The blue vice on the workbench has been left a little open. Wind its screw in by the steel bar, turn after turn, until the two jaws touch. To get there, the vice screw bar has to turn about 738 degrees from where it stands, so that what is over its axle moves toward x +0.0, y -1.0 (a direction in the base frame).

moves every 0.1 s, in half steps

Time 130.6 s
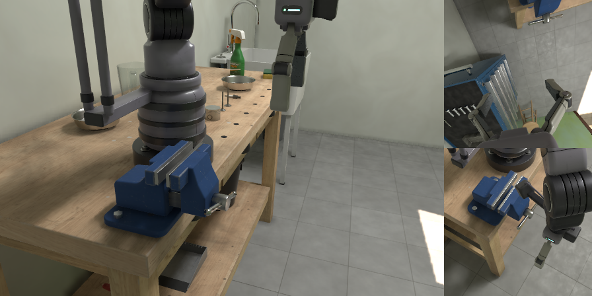C523 R520522346500600499532500595092

R500500500500500500460
R498508507503500508460
R496522518507500522460
R497534528512500534460
R496540534513500536460
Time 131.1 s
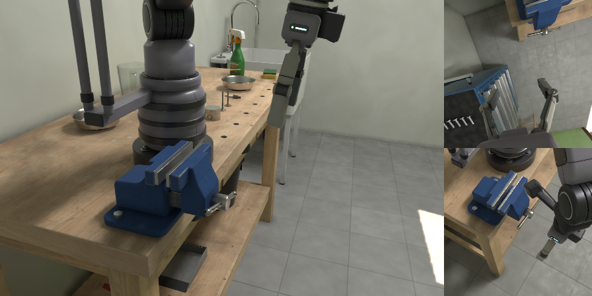C523 R520527350484598505532500595067

R494546538513500536460
R495550542513500536460
R495554545513500536460
R493556546513500536460
R491560547513500536465
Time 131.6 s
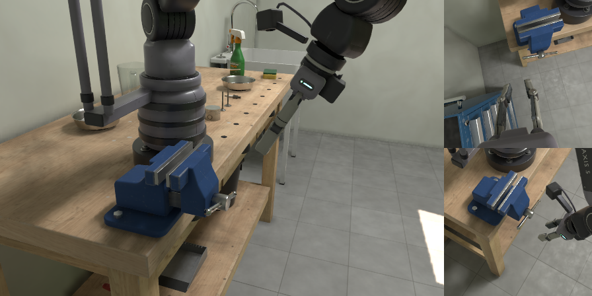C523 R518541362453587516532500595022

R491562550513500536500
R491562550512500534500
R491560547512500534500
R489558544513500536500
R488556543513500536500
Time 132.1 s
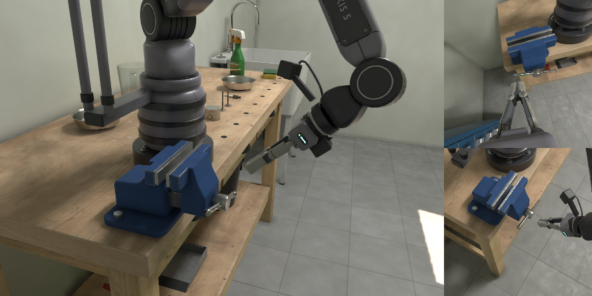C523 R515557374428565525532500595000

R488552537513500536500
R488550533513500536500
R485546527512500534500
R485540520512500534500
R487526513508500527500
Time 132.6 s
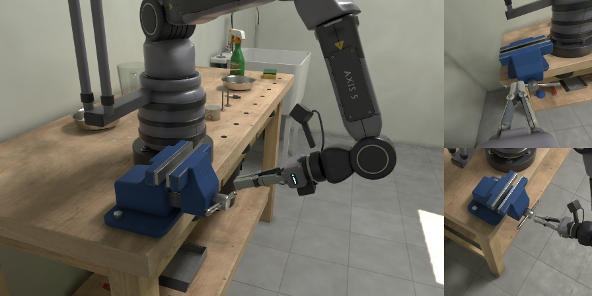C523 R512568381413540530532500595000

R495512507
R500502503502500503500
hold
R500500500500500500500
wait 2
R493500501
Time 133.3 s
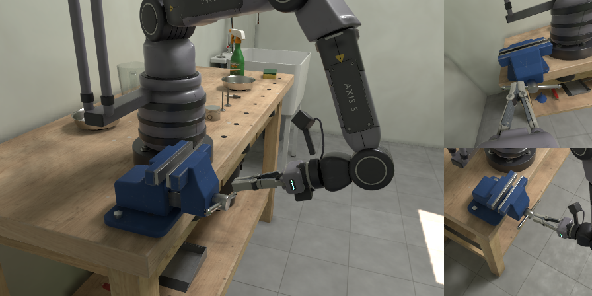C523 R511570382411534530532500595000

R481502505
R469506509
R462510510
R460516504
R463522496
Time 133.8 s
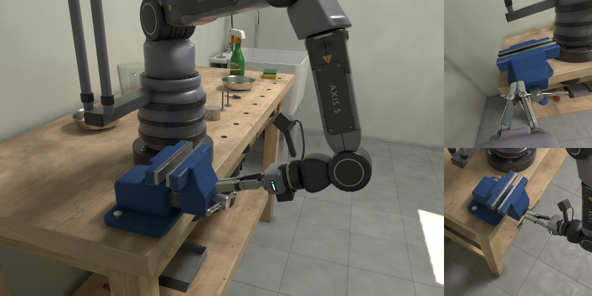C523 R503572383411534530532500595000

R472528487
R481534479
R490540477
R491546482
R496556488
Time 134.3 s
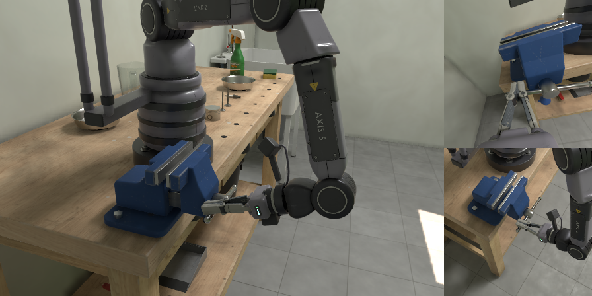C523 R498581379411534531532500595000

R500564500
R505568516
R512568531
R518558549
R522544564
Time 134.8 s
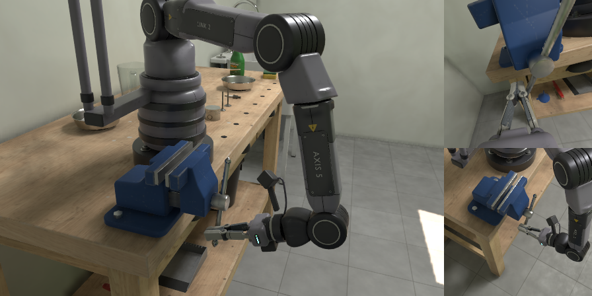C523 R500596384411534530532500595000

R524524573
R524502575
R523480574
R522460567
R516442553
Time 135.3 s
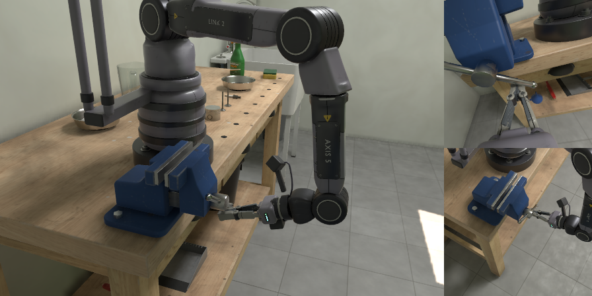C523 R506596402411534530532500595000

R510428535
R504422515
R496422495
R489426476
R484436457
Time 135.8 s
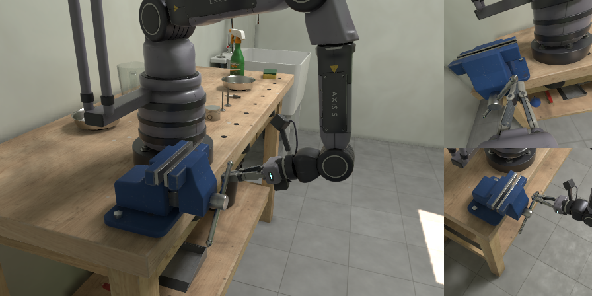C523 R506577404411535530532500595000

R479452440
R474472431
R473494427
R473514427
R476538435
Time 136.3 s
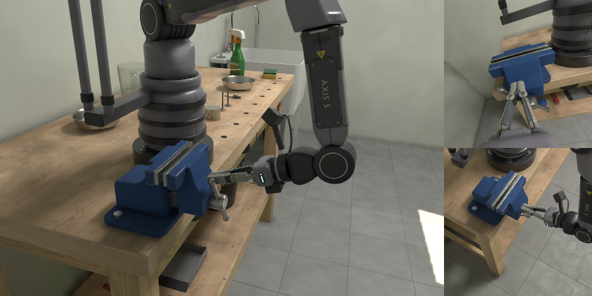C523 R501571389411534531533500595000

R481556446
R488570461
R494578479
R501578502
R506580521
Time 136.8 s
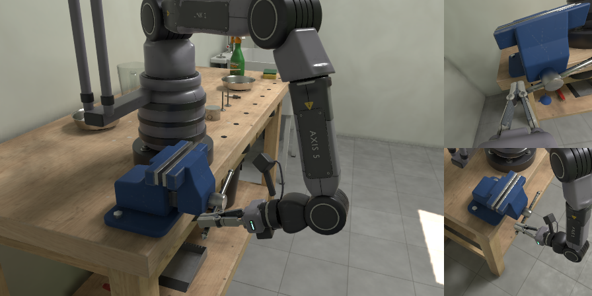C523 R497588380411534531533500595000

R514570540
R520556558
R524536570
R525516577
R524492575
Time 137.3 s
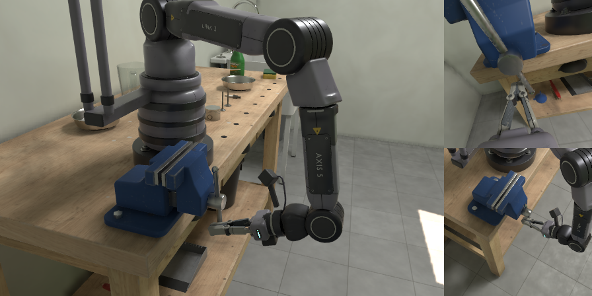C523 R502599393411534530532500595000

R521470572
R520452561
R513436546
R507426525
R501422507
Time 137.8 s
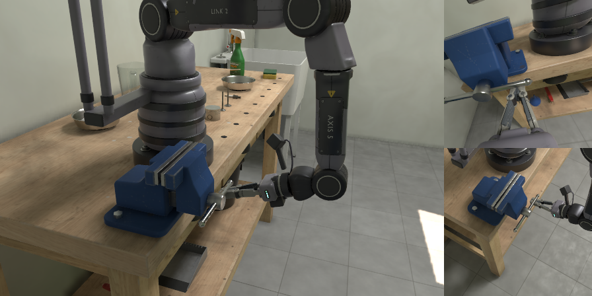C523 R506587406411535530532500595000

R493424485
R486430466
R480444449
R476460437
R474482429
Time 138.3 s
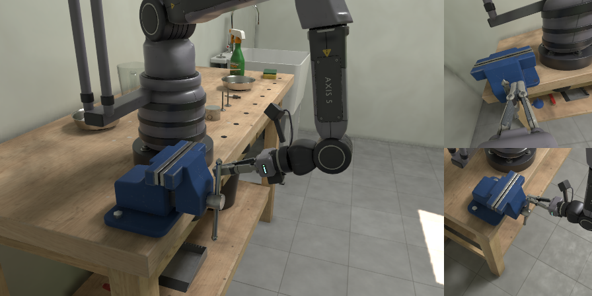C523 R502571397411534531533500595000

R475504426
R475522433
R481536444
R486540460
R492536473
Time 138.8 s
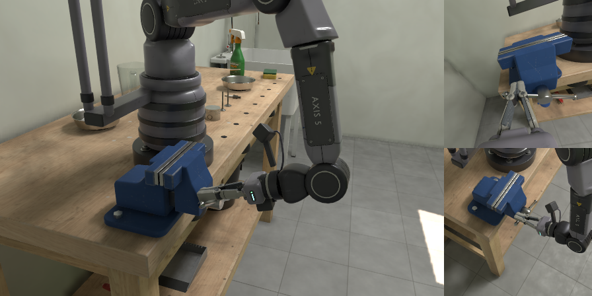C523 R496576382411534531533500595000

R494524487
R498512494
hold
hold
hold
R500502500
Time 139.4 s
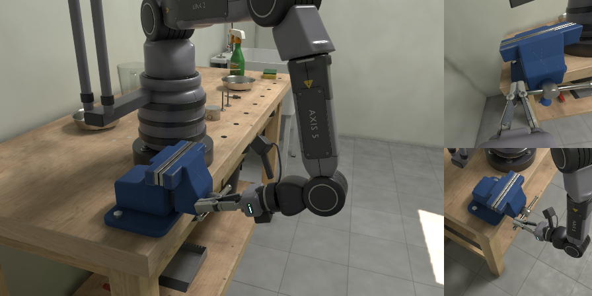C523 R496579380411534530532500595000

R499508498
R500512497
R499512496
R499512496
R500512497
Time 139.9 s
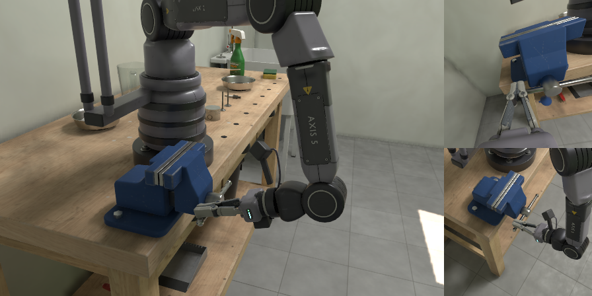C523 R496582380411534530532500595000

R499512498
R500500500
hold
hold
hold
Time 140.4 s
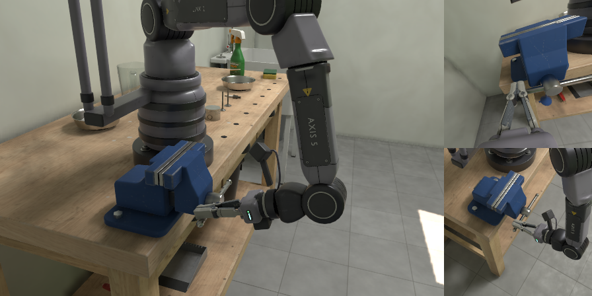C523 R496582379411534530532500595000

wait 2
R510490497
R523478494500500500540
R540466489500500500540
R552458485500500500540
R561450480500500500540
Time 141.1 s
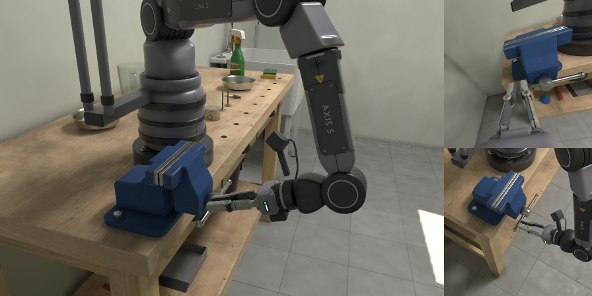C523 R503575377411534530532500595012

R561446480500500500540
R556442481500500500540
R548442483500500500540
R536454487500500500540
R524466491500500500540
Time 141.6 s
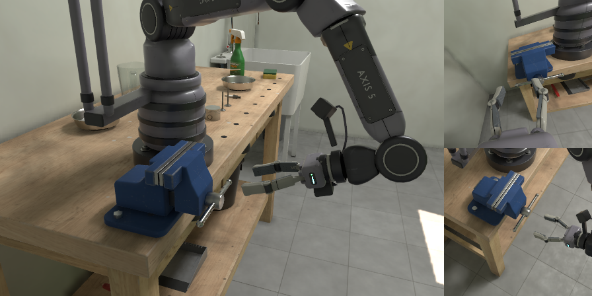C523 R517561373411535530532500595056

R512482496498500501536
hold
hold
hold
hold
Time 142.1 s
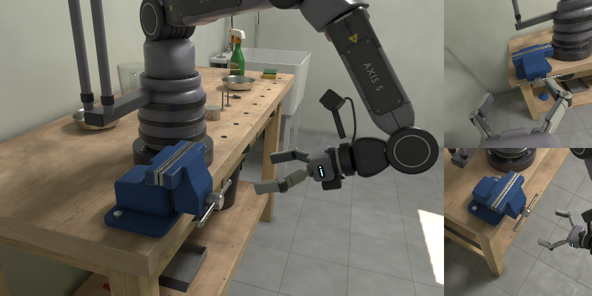C523 R518559372411534530532501595092

hold
hold
hold
hold
hold
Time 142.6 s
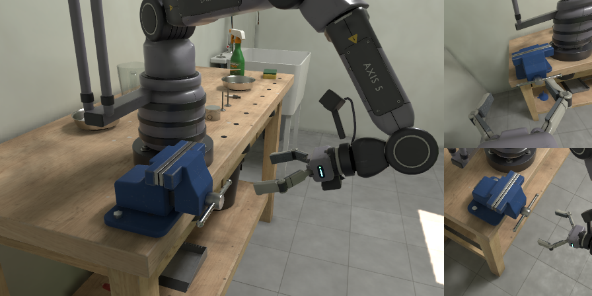C523 R518559372411534530532501595092

hold
hold
hold
hold
hold
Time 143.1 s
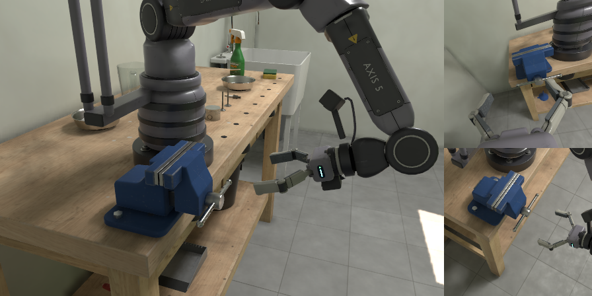C523 R518559372411534530532501595092

done
